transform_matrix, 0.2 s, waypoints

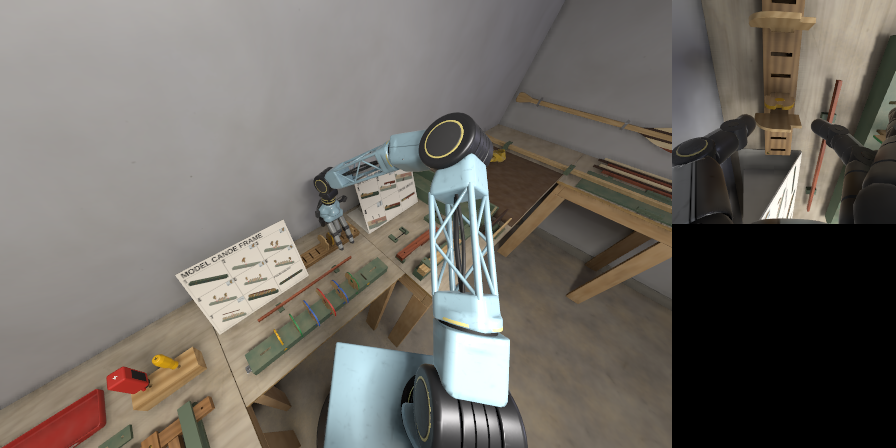R 692 333 154, -1 0 -100, -70 -72 1, 72, tips 0 -49 176, 30 124 157, 0 46 178, -30 124 157. Base. Camera 19 213 951, 66 9 -74, 13 -99 0
matrix: 0.717 -0.697 -0.011 0.692 -0.698 -0.717 -0.001 0.333 -0.007 0.008 -1.000 0.154; gripper: 0.072; thumb: 0.000 -0.049 0.176; index: 0.030 0.124 0.157; middle: 0.000 0.046 0.178; ring: -0.030 0.124 0.157
base: 0.000 0.000 0.000

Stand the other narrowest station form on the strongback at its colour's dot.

matrix: 0.715 -0.699 0.001 0.701 -0.699 -0.715 0.000 0.331 0.000 0.000 -1.000 0.114; middle: 0.000 0.047 0.178
